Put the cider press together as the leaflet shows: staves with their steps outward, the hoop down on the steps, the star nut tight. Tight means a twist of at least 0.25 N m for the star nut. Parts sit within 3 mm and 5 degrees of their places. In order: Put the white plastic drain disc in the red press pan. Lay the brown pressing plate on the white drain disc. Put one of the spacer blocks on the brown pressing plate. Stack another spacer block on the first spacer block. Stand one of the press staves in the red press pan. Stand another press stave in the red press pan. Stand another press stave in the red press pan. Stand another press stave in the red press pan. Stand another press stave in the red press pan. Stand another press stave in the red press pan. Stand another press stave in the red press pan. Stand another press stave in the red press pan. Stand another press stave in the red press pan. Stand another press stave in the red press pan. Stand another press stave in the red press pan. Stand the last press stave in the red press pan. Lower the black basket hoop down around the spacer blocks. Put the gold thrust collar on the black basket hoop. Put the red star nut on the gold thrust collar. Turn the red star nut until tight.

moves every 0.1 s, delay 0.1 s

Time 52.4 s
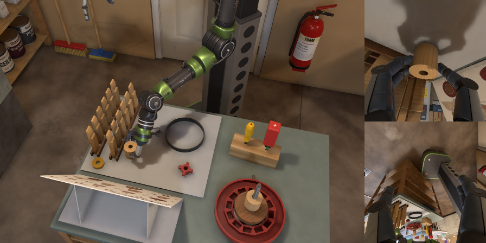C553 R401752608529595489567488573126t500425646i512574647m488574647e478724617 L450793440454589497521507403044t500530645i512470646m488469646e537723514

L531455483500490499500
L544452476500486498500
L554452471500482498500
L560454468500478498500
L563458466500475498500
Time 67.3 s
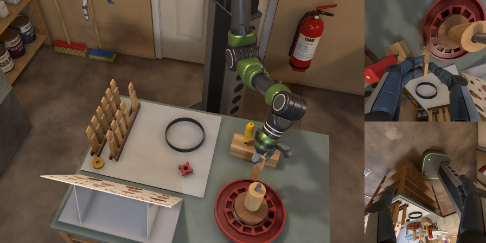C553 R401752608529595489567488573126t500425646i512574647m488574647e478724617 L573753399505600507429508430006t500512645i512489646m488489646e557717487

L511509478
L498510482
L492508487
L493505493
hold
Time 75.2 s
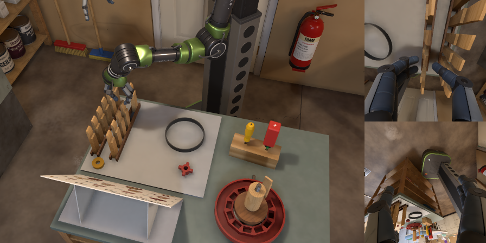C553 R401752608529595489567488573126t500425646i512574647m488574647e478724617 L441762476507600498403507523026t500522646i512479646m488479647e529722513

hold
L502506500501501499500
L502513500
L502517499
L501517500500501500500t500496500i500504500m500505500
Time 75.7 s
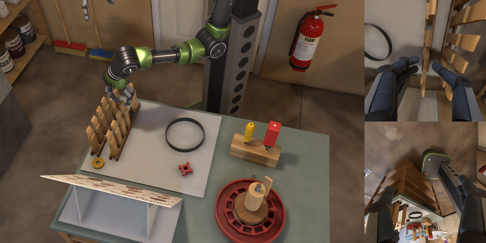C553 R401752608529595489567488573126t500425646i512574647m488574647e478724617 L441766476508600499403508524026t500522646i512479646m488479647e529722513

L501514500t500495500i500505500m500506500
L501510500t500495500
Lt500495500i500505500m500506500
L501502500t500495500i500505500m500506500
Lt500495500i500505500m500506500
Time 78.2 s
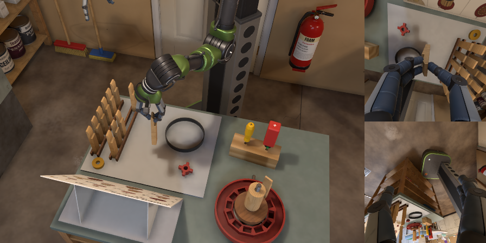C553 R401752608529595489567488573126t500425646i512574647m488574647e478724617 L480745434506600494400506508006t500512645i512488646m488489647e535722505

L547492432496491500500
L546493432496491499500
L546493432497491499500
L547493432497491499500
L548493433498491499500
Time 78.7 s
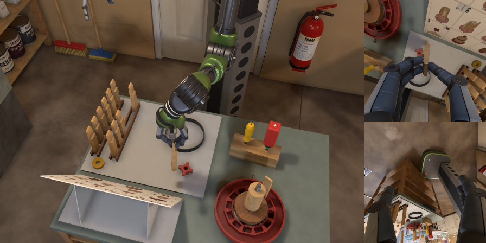C553 R401752608529595489567488573126t500425646i512574647m488574647e478724617 L497742407507599491400506495006t500512645i512488646m488489647e536718489

L550493435498492498500
L552493437499492498500
L556493441500493498500
L559492444501493499500
L563492449501494499500
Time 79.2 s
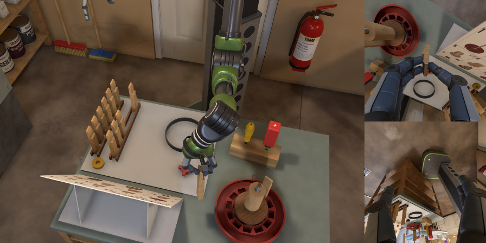C553 R401752608529595489567488573126t500425646i512574647m488574647e478724617 L522740378510599493402509483006t500512645i512488646m488489647e540708470

L566492453502495499500
L570493460503496499500
L573494466503496499500
L574497476503496500500
L573501487503496501500
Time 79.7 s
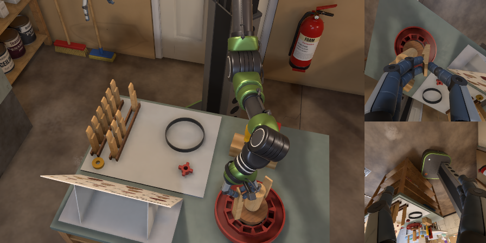C553 R401752608529595489567488573126t500425646i512574647m488574647e478724617 L549738363511599498403510478006t500512645i512488646m488489647e552694453

L569505501502497501500
L563511514502498501500
L556518528502498501500
L551524540502497501500
L542528547501497501500
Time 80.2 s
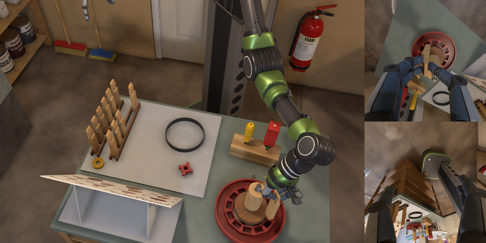C553 R401752608529595489567488573126t500425646i512574647m488574647e478724617 L576744369509600502404509474006t500512645i512488646m488489647e565694455

L531528546
L517525538500499501500t500490496m500510496
L505519526
L494515513
L487512504501499500500
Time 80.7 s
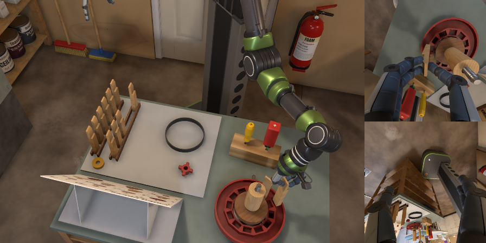C553 R401752608529595489567488573126t500425646i512574647m488574647e478724617 L583755383508600502404508472006t500512645i512488646m488489647e566704467

L486509499
L491505499
hold
hold
hold
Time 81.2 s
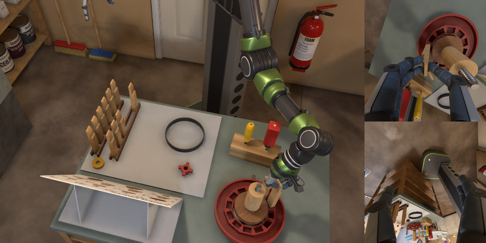C553 R401752608529595489567488573126t500425646i512574647m488574647e478724617 L579757382508600503404508472006t500512645i512488646m488489647e564705467

hold
hold
hold
L499498502
hold
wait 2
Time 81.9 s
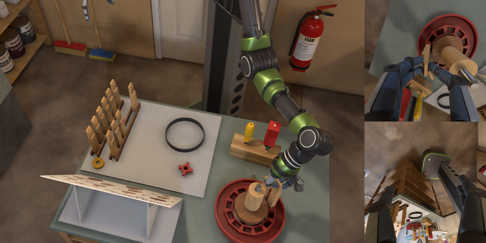C553 R401752608529595489567488573126t500425646i512574647m488574647e478724617 L579757383508600503404508472006t500512645i512488646m488489647e564705467

L500499502500501500500
L498500501501503499500
L497502501501505499500
L497504501501504499500
L499505501
L500506501
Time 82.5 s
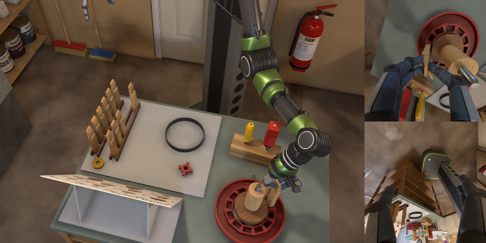C553 R401752608529595489567488573126t500425646i512574647m488574647e478724617 L578758382509600504403509476006t500512645i512488646m488489647e564704467

L500506501
L500506502500500501500
L501505502499500503500
L501505502498500506500
L502505502497500510500
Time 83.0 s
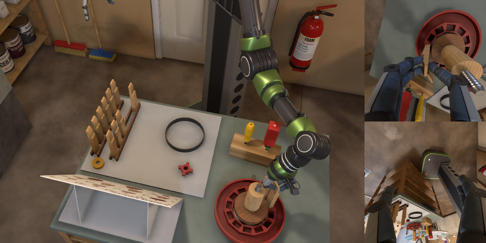C553 R401752608529595489567488573126t500425646i512574647m488574647e478724617 L578761382507600504403508476006t500512645i512488646m488489647e564704467

L502506502496500512500
L503506502496500513500
L502506502497500511500
L502505502498500508500t500492497i500507498m500508497
Lt500497499i500502499m500503499
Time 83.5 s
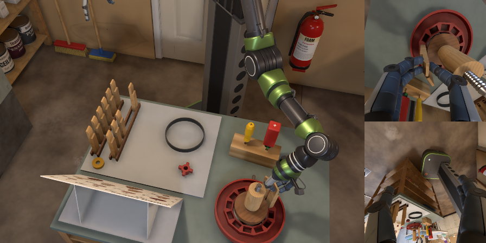C553 R401752608529595489567488573126t500425646i512574647m488574647e478724617 L579765383490600499403490476006t500513645i512489646m488490646e568703467

L501501501499500502500t500500499i500499500m500499500
L501500502t500501499i500497500m500497500
Lt500502499i500496500m500496500
Lt500504500i500496500m500496500
Lt500505500i500495500m500494500
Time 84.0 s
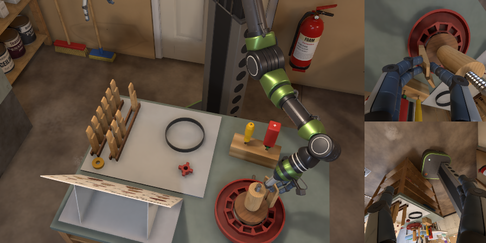C553 R401752608529595489567488573126t500425646i512574647m488574647e478724617 L579765383489599499403489477012t500515645i512486646m488487646e569703467

hold
hold
L500486501i500499501
L499474502499501499500t500502501i500497501m500497501
L494465504499504498500m500497500
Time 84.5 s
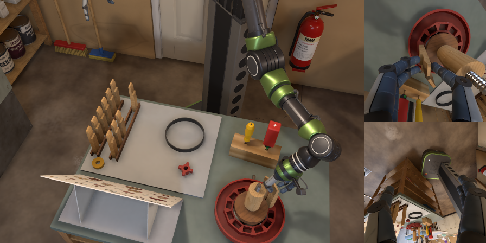C553 R401752608529595489567488573126t500425646i512574647m488574647e478724617 L579762383489599498403489477022t500520645i512481646m488482646e569703467

L487465507498506496500
L476471512497510493500t500501500
L465479518495513490500
L450490524493519487500
L440498529490523484500
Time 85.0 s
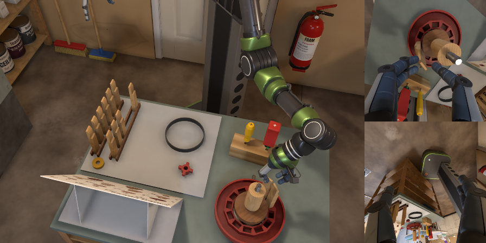C553 R401752608529595489567488573126t500425646i512574647m488574647e478724617 L570751386498600494401497489025t500522646i512479647m488479646e561710474

L434503531488528481500
L434506532487530480500
L437506531486533479500
L441506530485534480500
L445505528485535480500
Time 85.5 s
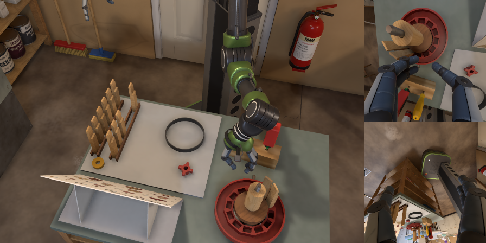C553 R401752608529595489567488573126t500425646i512574647m488574647e478724617 L543753398519594472408527529026t500522646i512479647m488479646e546720494

L447505527486536481500
L449504526487537481500
L451503524487538481500
L452503523488538481500
L453503522489539480500
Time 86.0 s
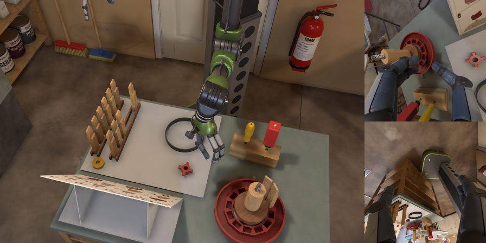C553 R401752608529595489567488573126t500425646i512574647m488574647e478724617 L521755408521579442446559561026t500522646i512479647m488479646e542724511

L454502522491539480500
L454502521492539480500
L454502519493539479500
L453502518494539478500
L453502518495538477500
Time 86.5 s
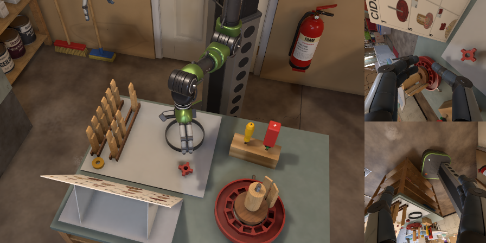C553 R401752608529595489567488573126t500425646i512574647m488574647e478724617 L498755417502565424512575565026t500522646i512479647m488479646e543724517

L452502518495537476500
L450502517496537475500
L449502518497536474500
L447502519497535473500
L445501520497534472500
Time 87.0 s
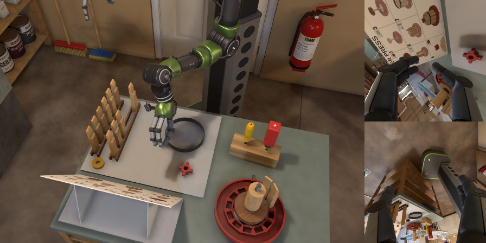C553 R401752608529595489567488573126t500425646i512574647m488574647e478724617 L478756424486563424563565542026t500522646i512479647m488479646e538724515

L443501523496532471500
L441501526496531471500
L440501533495529471500
L441501540495527472500
L445501546494524475500
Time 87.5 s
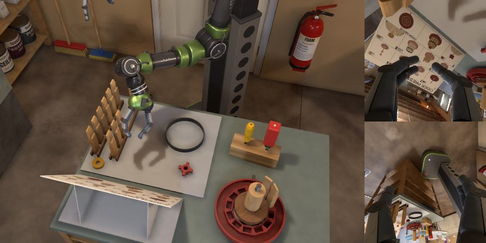C553 R401752608529595489567488573126t500425646i512574647m488574647e478724617 L453757435479567428595531502026t500522646i512479647m488479646e524721512

L452501548494521479500
L464503542495516484500
L477507532497511489500
L488512519498507494500
L495516509
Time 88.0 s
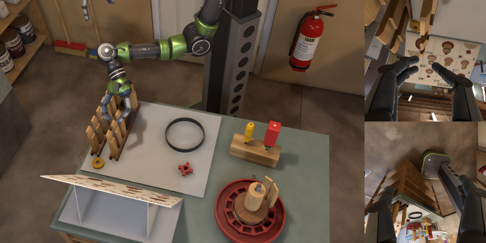C553 R401752609529595489567488573126t500425646i512574647m488574647e478724617 L436759452480567429597504476026t500522646i512479647m488479646e515719515

L499513503
hold
hold
hold
hold
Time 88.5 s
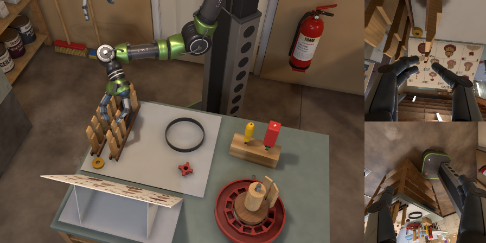C553 R401752609529595489567488573126t500425646i512574647m488574647e478724617 L435763453479567429596503473026t500522646i512479647m488479646e514719515

hold
hold
L502499499
L503500498
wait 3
L501506501
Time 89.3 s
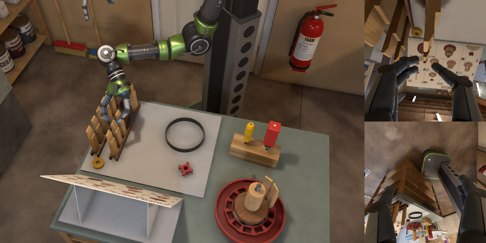C553 R401752608529595489567488573126t500425646i512574647m488574647e478724617 L435763453479567429596503474026t500522646i512479647m488479646e515719515

L501513501
L501518501
L501518500t500495500i500504500m500504500
L501514500i500505500
L501510500t500495500i500505500m500505500
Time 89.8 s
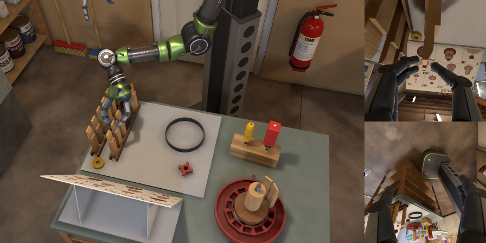C553 R401752608529595489567488573126t500425646i512574647m488574647e478724617 L435770453479567429596502474019t500518646i512483647m488482646e514718515

L502506500t500495500i500505500m500505500
Lt500495500i500505500m500505500
Lt500495500i500505500m500505500
Lt500495500i500506500m500505500
Lt500499500i500501500m500505500
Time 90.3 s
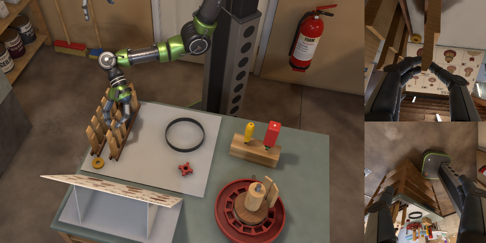C553 R401752609529595489567488573126t500425646i512574647m488574647e478724617 L435771453479567429596503473008t500513646i512488647m488487647e514718515

Lt500496498i500503498m500502499
Lt500492496i500506497m500505498
Lt500487494i500509496m500507496
L501493500i500509496m500508496
L501482500i500510496
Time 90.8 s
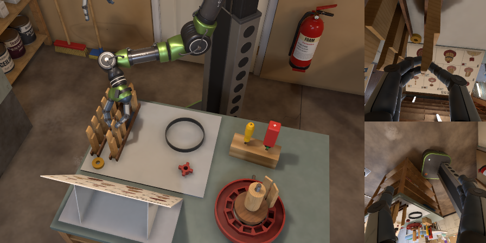C553 R401752608529595489567488573126t500425646i512574647m488574647e478724617 L435771453479567429596503473006t500511645i512488646m488488646e514718515

L503474499500499501500
L507472498500498503500
L517475494500496505500
L528480490500493508500
L543485483501488513500
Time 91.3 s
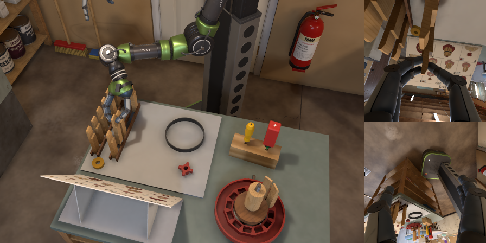C553 R401752609529595489567488573126t500425646i512574647m488574647e478724617 L441760451478566428597509479006t500511645i512488646m488488646e519720515

L556487477501483518500
L564489473501478523500
L566490471501474526500
L564491470500471527500
L560492470500469527500
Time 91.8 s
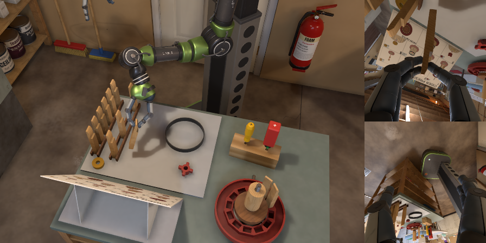C553 R401752608529595489567488573126t500425646i512574647m488574647e478724617 L467756439482560422590543512006t500511645i512488646m488488646e537724518

L555492470500467527500
L550491471500466527500
L546490471499465526500
L544490471499464525500
L541489471499463524500
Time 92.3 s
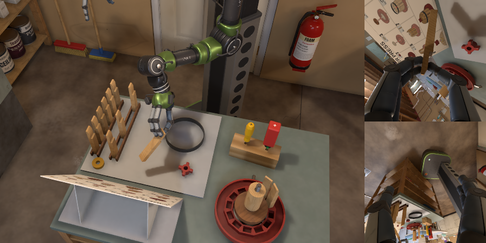C553 R401752608529595489567488573126t500425646i512574647m488574647e478724617 L486753427498556417556569546006t500511645i512488646m488488646e543724519

L538489471500462524500
L535488471500462523500
L532488471500462523500
L531488471500461522500
L530488471500461522500
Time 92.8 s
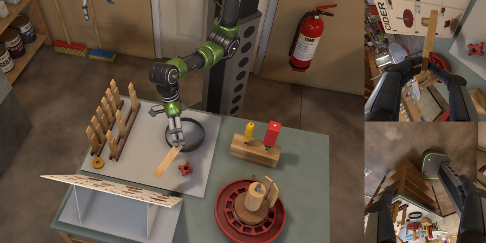C553 R401752608529595489567488573126t500425646i512574647m488574647e478724617 L501748415524560424498579561006t500511645i512488646m488488646e539724513

L529488471501461521500
L528488470502461521500
L528488470502460520500
L527488470502460520500
L527489470503460520500
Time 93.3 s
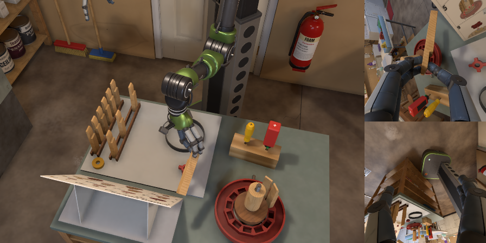C553 R401752608529595489567488573126t500425646i512574647m488574647e478724617 L513744402543572446442568545006t500511645i512488646m488488646e534720498

L527489470503460520500
L527489470503460520500
L527490470504461520500
L527491470504461520500
L527491470504461520500
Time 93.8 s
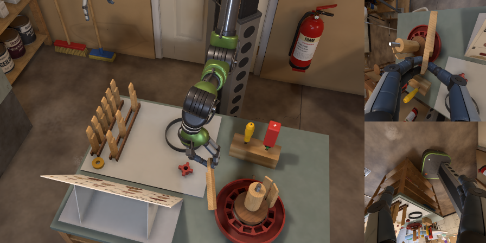C553 R401752608529595489567488573126t500425646i512574647m488574647e478724617 L524740390542588477410544503006t500511645i512488646m488488646e536714481

L527492470505461520500
L528493470505461521500
L529495469505461521500
L530496469505461521500
L531497469506462522500
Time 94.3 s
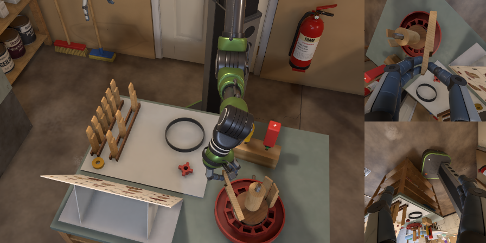C553 R401752608529595489567488573126t500425646i512574647m488574647e478724617 L537738376516599506416517448006t500511645i512488646m488488646e544706466

L531499470506462523500
L532500470506462523500
L532502471505463523500
L534504471505463524500
L535507472504464524500
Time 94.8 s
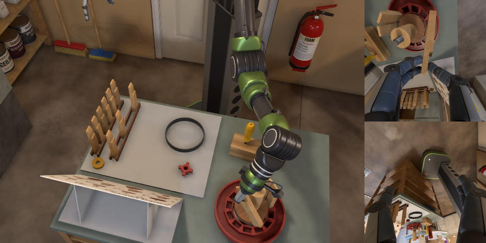C553 R401752608529595489567488573126t500425646i512574647m488574647e478724617 L549740362475596513453500411006t500511645i512488646m488488646e556697456

L536511474504464525500
L537516477504465525500
L538522483504465526500t500490496m500509497
L538529490503466526500
L534533500503469524500
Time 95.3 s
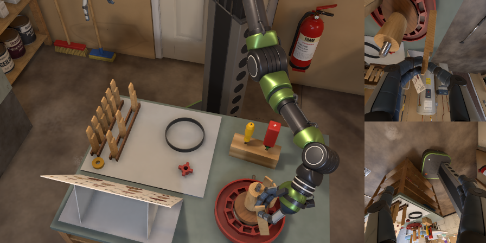C553 R401752608529595489567488573126t500425646i512574647m488574647e478724617 L562747354441581499499498400006t500511645i512488646m488488646e569690453

L526533509502474521500
L516526512501481515500
L507515510
L503505505499495503500
hold
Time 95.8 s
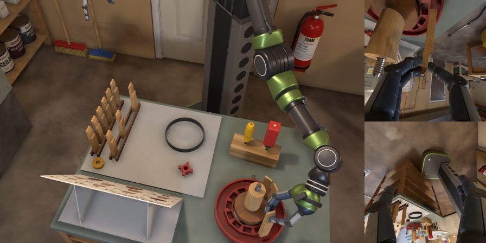C553 R401752608529595489567488573126t500425646i512574647m488574647e478724617 L569756356428567484524503403006t500511645i512488646m488488646e573695459

hold
hold
hold
hold
L499498503
L498498504
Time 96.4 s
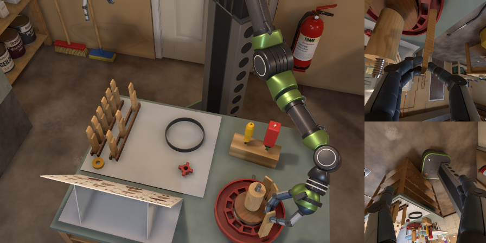C553 R401752608529595489567488573126t500425646i512574647m488574647e478724617 L569756356428567483525502403006t500511645i512488646m488488646e573695459

hold
hold
hold
hold
L499503509
L497506516
